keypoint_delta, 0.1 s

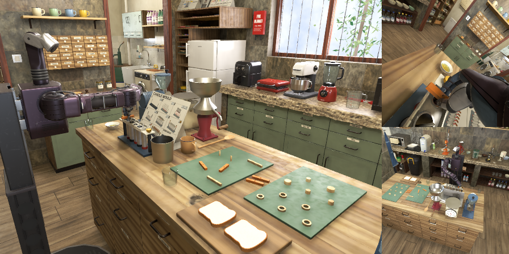R -390 475 1566, -1 100 -1, -63 0 78, 10, tips 13 29 104, 19 51 105, 5 51 105, -9 36 47, -18 35 42. Base. Camera 1537, 0 33 94, 100 1 0

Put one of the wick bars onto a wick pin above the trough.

R500504500495501508507501493t501511496i499495498m500494497r500499500l500500500 B500500500
